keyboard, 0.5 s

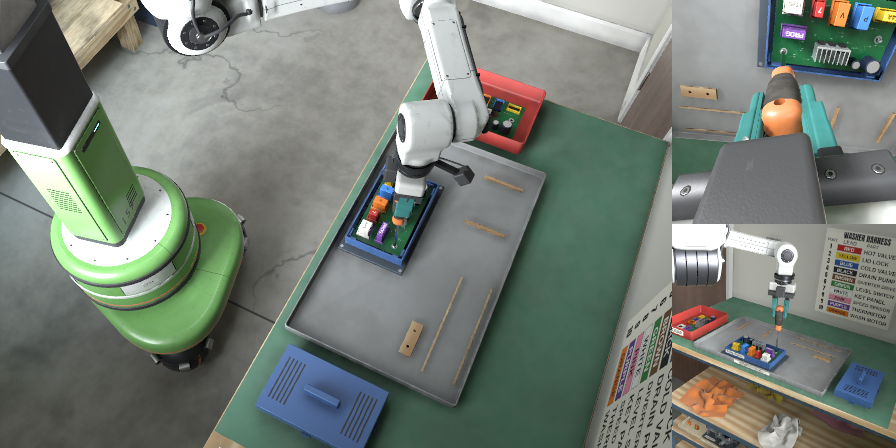R 120 988 628, -5 100 0, 15 0 99, 31. Base. Camera 1187, -1 86 51, 100 1 0

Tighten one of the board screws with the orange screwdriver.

> r12 s2 e16 x31
